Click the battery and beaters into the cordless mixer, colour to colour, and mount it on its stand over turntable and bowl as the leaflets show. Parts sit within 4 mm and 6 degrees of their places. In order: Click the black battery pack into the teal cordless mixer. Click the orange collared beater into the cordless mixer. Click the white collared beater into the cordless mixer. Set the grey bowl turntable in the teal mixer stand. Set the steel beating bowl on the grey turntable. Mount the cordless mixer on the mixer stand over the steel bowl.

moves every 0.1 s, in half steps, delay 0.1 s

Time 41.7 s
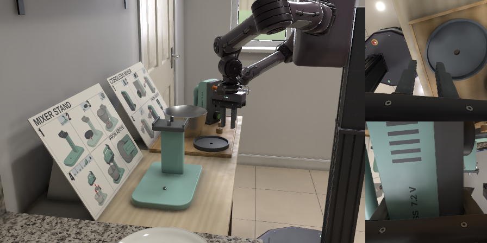C519 R524612642437518424577500436070e632569726 L541616567500600500413500549027e562515504

R503502499502500501514 L503526499e491518507
L503554499e485528511
L503568499
L500568500
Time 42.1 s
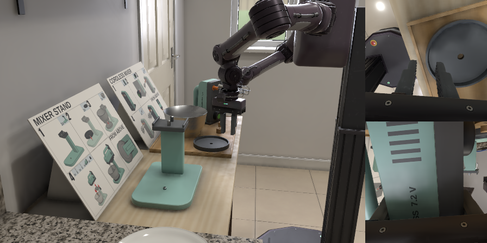C519 R524612642437518424577501436077e632569726 L541624567500600500413500549027e560518505

L500552500e489528513
R504498501 L503530499e499526504
L504512500
hold
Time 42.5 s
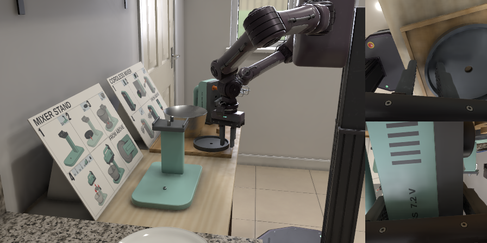C519 R524612642437518424577501436084e632569726 L541634567500600500413501549027e558524507

L502498501
L500500500500500500473
hold
hold
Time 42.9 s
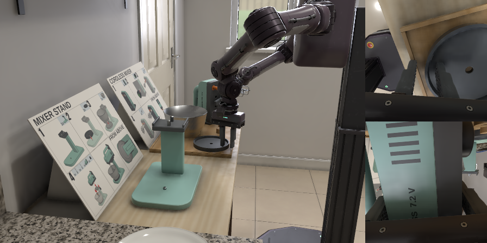C519 R524612642437518424577501436084e632569726 L541635567500600500413500549027e558524507

hold
hold
hold
R505498504 L502494501
R515494517 L502472501
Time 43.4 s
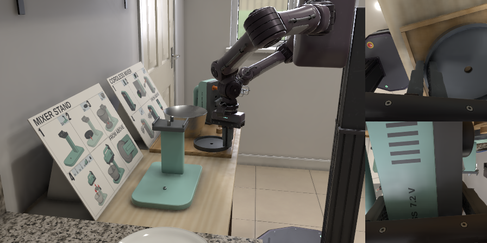C519 R525612642437518424577501436084e632569726 L541635567500600500413500549007e558524507

R530490533 L502448501
R545488550 L504442501
R552484559 L504450501
R543486549 L502472501
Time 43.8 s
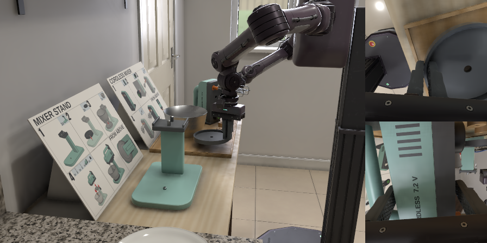C519 R530610649437518424577501436084e638564730 L541626567500600500413500549007e561522504

R528492532 L500490500
R513496516
hold
hold
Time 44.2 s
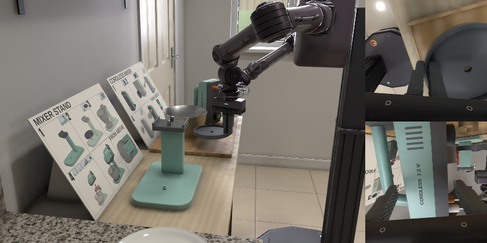C519 R537608657437518424577501436084e644558734 L541622567501600500413501549007e561521504

hold
hold
hold
R502500501
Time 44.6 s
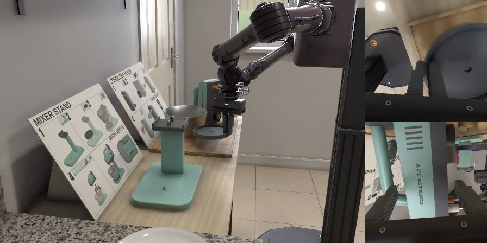C519 R537608657437518424577501436084e644558734 L541622567501600500413501549007e561521504

R501500503
hold
hold
hold
R487498512497504501460 L503500471501500503500
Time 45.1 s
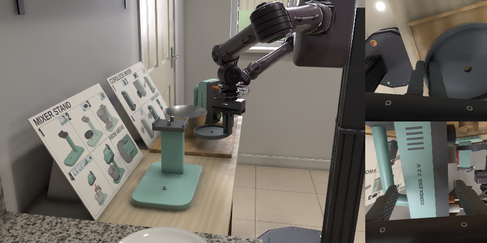C519 R537609657437518424577501436084e644558734 L541622567501600500413501549007e561521504

R471500525494510504460 L504500441
R458500535493514506460 L505500416501500503500
R452500541493516508500 L505500399501500503500
R458498535493514506500 L505502394501500503500
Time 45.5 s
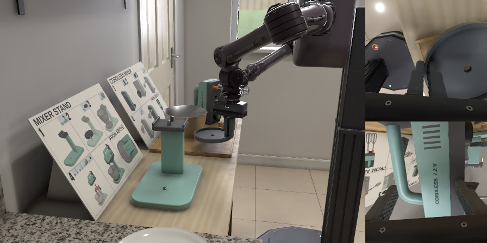C519 R530609662432514428573500432084e643560733 L542623555499600500413499550007e573521496

R473500524496510505463 L502500396501500503500
R485500516 L500500395
Re494498500 L498500394499500502500
R502498501500502500500 L494500395e562506490
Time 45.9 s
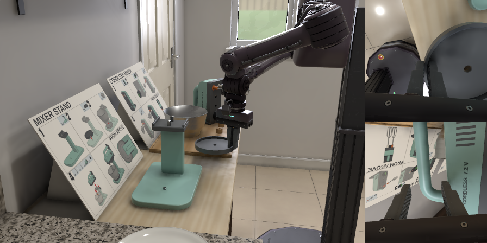C519 R523609668427509433568501426044e641563731 L542623529498600502413498550007e598523487

L491500396e545508494
L489498397501500503500e529504498
L487498396e520502499
L482498397e504502500
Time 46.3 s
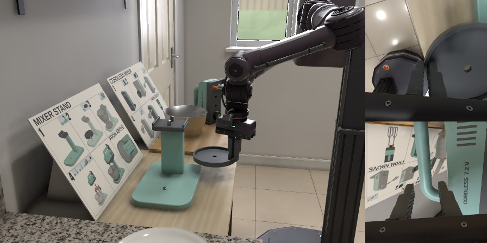C519 R523609668426509433567501426034e641563731 L540624508498600502413497550007e606524486

L480498398e491500501
L470498402
L455498412
L433500429
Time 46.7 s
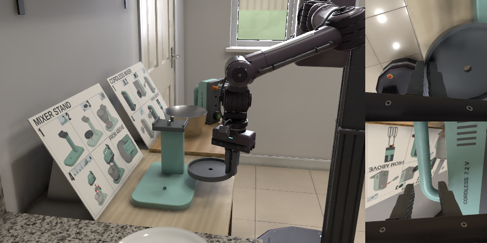C519 R523609668426509433567501426034e641563731 L535624485497600503413496550007e604523486

L415500449
L404500476
L403500496
L424500509
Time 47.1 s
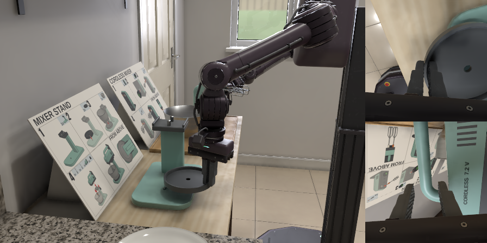C519 R523609667426509433567501426034e641563731 L517625473497600503413496550007e583522491

L449498510
L476496506
hold
R504498501
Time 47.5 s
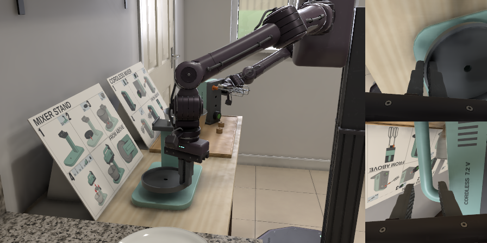C519 R523609668426509433567501426034e641563731 L504625474497600502413497550007e569523498

hold
L501498503
hold
R501498503
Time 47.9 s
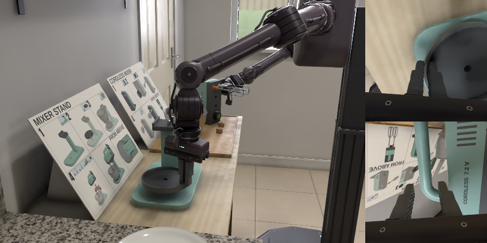C519 R523609668426509433567501426034e641563731 L504625474497600502413497550007e569523498

R501498503
hold
hold
hold
R482502485498498499500 L500510511
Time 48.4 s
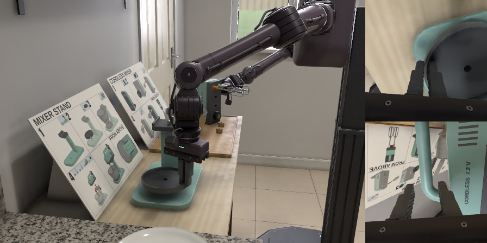C519 R523609668426509433567501426034e641563731 L504625474497600502413497550007e569523498

R463504468498496499500 L497524518
R452506458 L497526514499500502500
R452504458 L500520506
R464502465 L504514501
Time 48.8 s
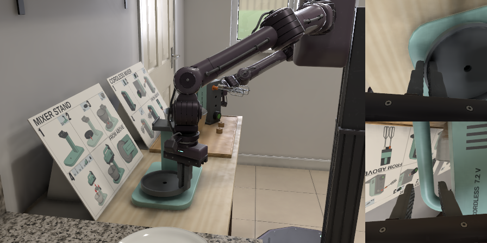C519 R516610662427509432568500427034e634568727 L503630476497600502413496549007e568525499

R481502477 L504512501
R493500491
hold
hold
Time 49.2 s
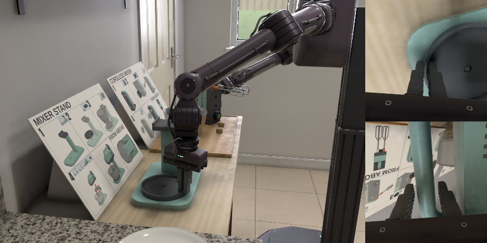C519 R510611656427509432569500427034e628571723 L503633476497600502413496549007e567526500

hold
R502498501500500500466 L504502501500500500521
hold
hold
hold
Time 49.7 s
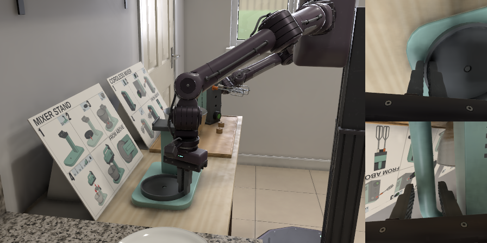C519 R510611656427509432568500427034e628571723 L503633476497600502413496549010e567526500

hold
L501498503
hold
hold
R503482503 L503484503
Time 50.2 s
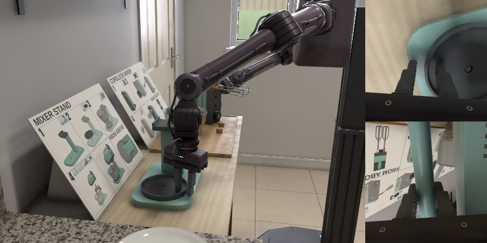C519 R510611656427509432569500427023e628571723 L503633476497600502413496549027e567526500

R503454503502500501500 L505458504
R504426506507502505500 L523436507
R511412511512506509500 L553430519
R517418517518508514500 L574434531
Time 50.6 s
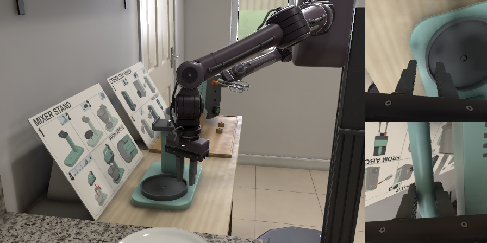C519 R510601657426511434567507426023e630568726 L506624478497600502413496549028e572523496

R517434522523510518500e517464528 L581446547501502503500
R517448524525510518500 L572458563503504503500
R512452524525510518500 L559466579507506505500e572518485
R512452524525510518500 L543472592508508507500
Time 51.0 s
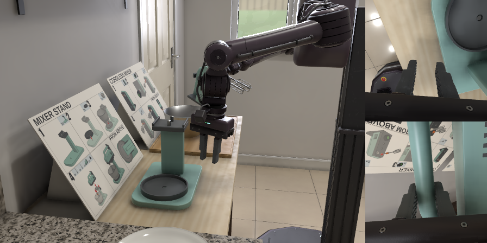C519 R513587661419513442558532425023e636560733 L522613489494600503414493551028e594522487

R514450525526510517500 L530478600507510509500
R515450523528510517500 L522484603507512509500
R515450523527512519500 L514486606507510509500
R517450524525512518500 L510488607508508507500e496506500
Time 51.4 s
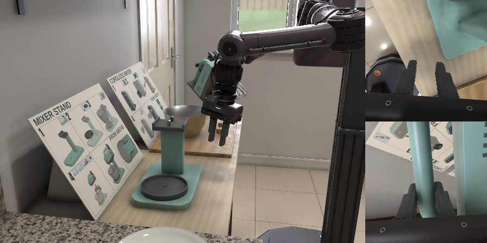C519 R515577667413512452546557432023e640553737 L527608511487599508419485557028e605525486

R517450524525510518500 L508490606508508507500
R515448523527510519500 L504490605506508507500
R515448523527510519500 L502492606505506504500
R517448522527510519500 L497494606503504503500
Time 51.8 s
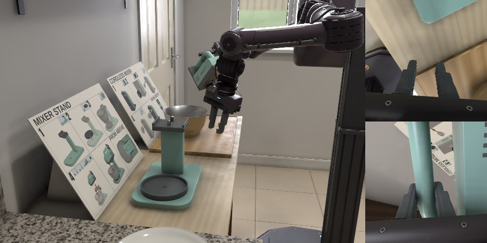C519 R518567672408508462530577444023e644547739 L528606534483598514424478561028e602525486

R517450522527510519500 L493496605
R515450523527512519500 L492496604
R515448523527512519500 L490496603502502501500
R517446522527510519500 L488498603e401476549
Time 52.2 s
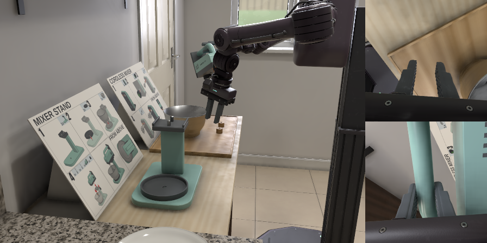C519 R521556677404502472513592462023e648541741 L525606558482597515425477562028e585521490

R518446520529510520500 L489498601e399474559
R518448520528510522500 L489496601e401476573
R515448521526510521500 L490498601e409482578
R515454517523508518500 L489498588e425488576
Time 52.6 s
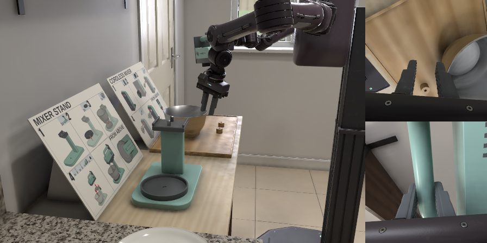C519 R524545682403493479496599483023e651535742 L522606581482597515425476562028e563515503

R513464511518508514500 L493498566e449490559
R511476504512504509500 L498498538
L502498511
R503492497503500503500 L503498499
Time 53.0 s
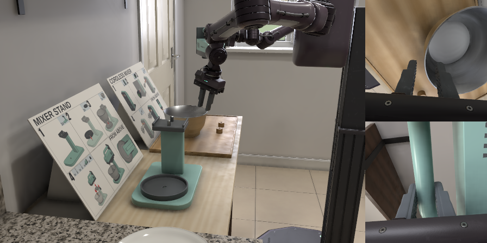C519 R526539685403487482488599495023e652531743 L520606594482597515425476562028e551513515

R501496496
hold
hold
hold
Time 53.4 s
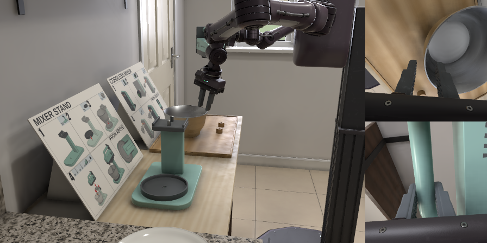C519 R526539685403487482487599496023e652531742 L520606594482597515425476562028e551513515

R504494495 L503498497
L502498494
R504494495
hold
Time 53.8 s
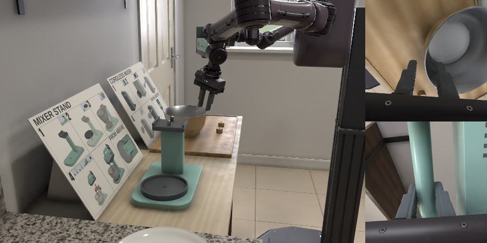C519 R526539684403487482487599496023e652532742 L520606593482597515425476562028e551513515

hold
L499522502
L495546507
L493558508
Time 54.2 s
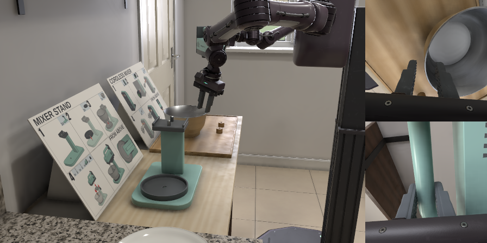C519 R526539684403487482487599496023e652532742 L520609594482597515425476562028e550514516

L491556507
L494542504
L497524501
L500510500
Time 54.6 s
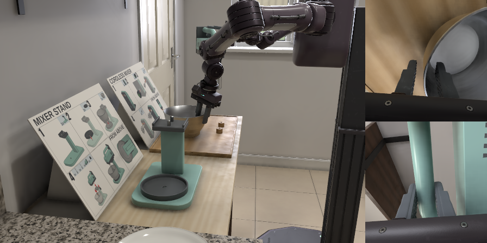C519 R526539684403487482487599496023e652532742 L517620596482597515425476562028e547519520

L503502499
hold
L503498497500500500473
hold
hold
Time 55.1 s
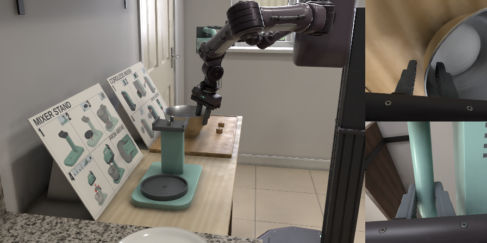C519 R526539684403487482487599496023e652532742 L517621596482597515425476562028e547520520

hold
hold
hold
L503494499
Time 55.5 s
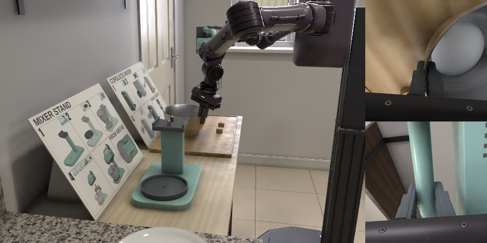C519 R526539684403487482487599496023e652532742 L517621595482597515425477562003e547520520

L504474500
L511454498e506480491
L539454489e514476480
L568464479
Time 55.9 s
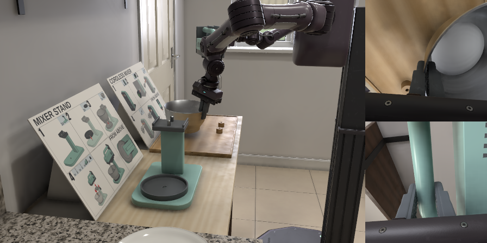C519 R526539684403486482487599496023e652531742 L519615595482597515425477562003e548518519

L585478475
L585488475
L566494479
L544496487
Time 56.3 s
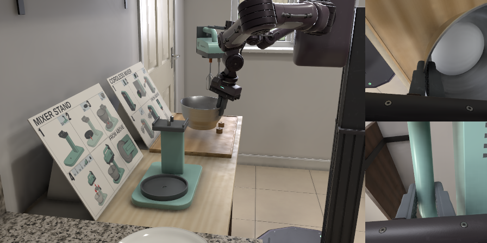C519 R526539684403486482487599496023e652531742 L538611590482597515425476562003e555517510

L524498494
hold
L503498499501500503500
hold
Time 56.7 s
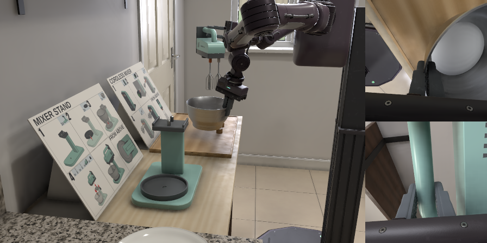C519 R526539684403487482487599496023e652532742 L541611589482597515425477562003e555517510

hold
hold
B498504499
B495510498
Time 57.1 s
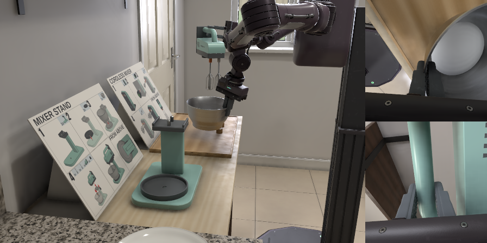C519 R526539684403487482487599496023e652531742 L541611589482597515425476562003e555517509

B491517497
B488524495
B484530494
B481536493
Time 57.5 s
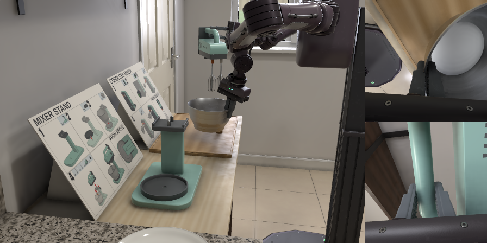C519 R529539677402487483487599496023e655532735 L542611582482597515426476563003e556517502

B478542492
B476547490
B474551490
B472555489
